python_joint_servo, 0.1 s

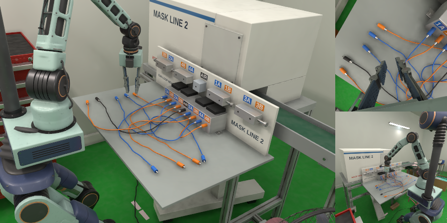R joints -49 21 -28 116 18 42 -45, 427 194 98, 6 7 -100, 81 -58 0, 29. Torso joints 295. Base. Camera -151 -991 696, 48 73 -48, 85 -53 5
arm.servo_j([-0.849, 0.361, -0.490, 2.031, 0.317, 0.735, -0.787])
arm.gripper.move(0.029)
torso.move(0.295)
base.move(0.000, 0.000, 0.000)

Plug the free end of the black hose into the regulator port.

arm.servo_j([-0.893, 0.332, -0.437, 2.062, 0.288, 0.720, -0.836])
